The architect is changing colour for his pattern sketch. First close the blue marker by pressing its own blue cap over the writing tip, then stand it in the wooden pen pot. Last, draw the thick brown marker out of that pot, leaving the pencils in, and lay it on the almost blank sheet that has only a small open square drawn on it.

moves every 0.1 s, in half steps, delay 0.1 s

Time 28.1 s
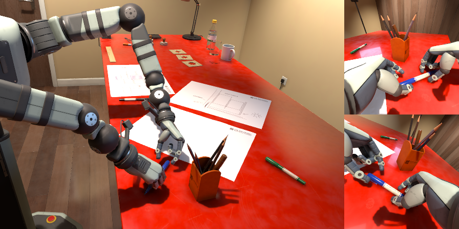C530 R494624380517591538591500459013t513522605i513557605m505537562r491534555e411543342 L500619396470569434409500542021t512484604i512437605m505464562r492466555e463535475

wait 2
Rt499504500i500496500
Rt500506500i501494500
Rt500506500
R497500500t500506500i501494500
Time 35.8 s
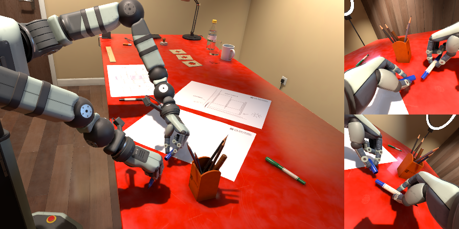C530 R494617379524595518596478485002t513529605i513549605m506538553r491536548e409534343 L504615402479583449420516558002t513472604i513453605m506462553r492464548e461527474

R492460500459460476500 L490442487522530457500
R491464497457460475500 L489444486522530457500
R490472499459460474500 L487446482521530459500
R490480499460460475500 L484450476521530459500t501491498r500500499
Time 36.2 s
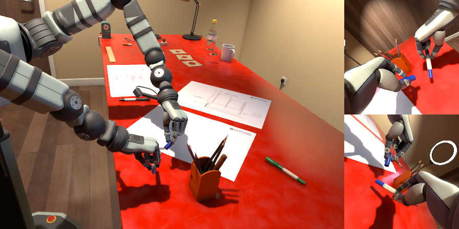C530 R493610379538593498591463520002t513529605i513549605m506538553r491536548e407527345 L503604400496593464440527576000t513469604i514455604m506462553r492464548e457517470

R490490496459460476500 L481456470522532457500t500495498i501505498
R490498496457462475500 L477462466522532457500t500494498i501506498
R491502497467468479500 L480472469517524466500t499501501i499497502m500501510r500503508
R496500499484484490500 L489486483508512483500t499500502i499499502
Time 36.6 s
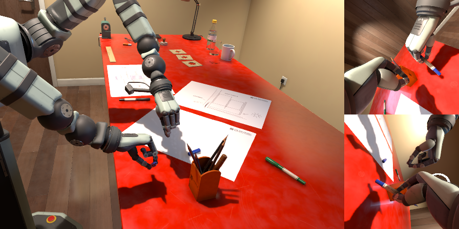C530 R492608378558580484571461559002t513529605i513549605m506538553r491536548e407523350 L499595394522595478471528592000t513467603i514457604m506463554r492465548e449505460

Lt500499501i500501501
L499500501t500496501r500500503
R497498500499498499500i501494498 L499500501501498499500t500498500i500502500
R493498499496490496500m500500501r500499500e500510483 L503502506504496496500t500504500i500495500
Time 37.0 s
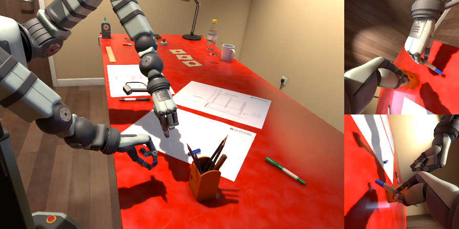C530 R492608378559579483569461561002t513529605i513549605m506538553r491536548e407523350 L499595393524595479473527592000t513466605i514456606m506463563r492467555e449504459

R491498497493482490500t501507498e500516472 L511504511508492494500t500513500i499487501
R491498494487472485500i501494498r500499501e504520479 L521512518515488490500t500516499i499482499
R491498494483464480500t501506498m500499501e506520489 L531516525521482487500t500514499i499484499
R491496497481460479500e507524490 L539520532524478484500
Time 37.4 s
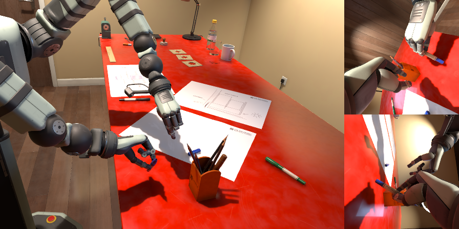C530 R491607377569571489551462577002t513529605i513549605m506538554r491535548e407526346 L505598398532594492466519592014t513480605i513443606m506463563r492466555e448503454

R490498499479458479500i501495498m500500501r500500501 L543524536527476481500
R490498496479458479500i501495499m500500501 L544526538528476483500
R489498494480456478500 L544526538528476483500
R490500493480456478500 L540526534525478483500
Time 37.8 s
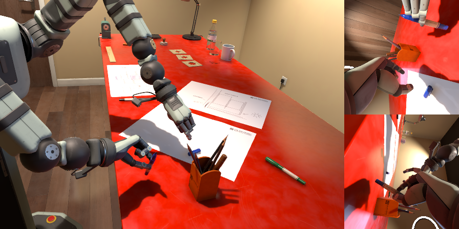C530 R490607377581558503518471594002t513529604i514550606m506537555r491535549e409532344 L516604407543588518451506587020t513484604i513438605m506463563r492466555e447505443

R491504494480458478500i501493498 L534528528522480486500
R491508494480458478500i501494498 L524536521517486489500
R491510494479460479500 L513540513510492493500
R493510496481464482500 L504542507
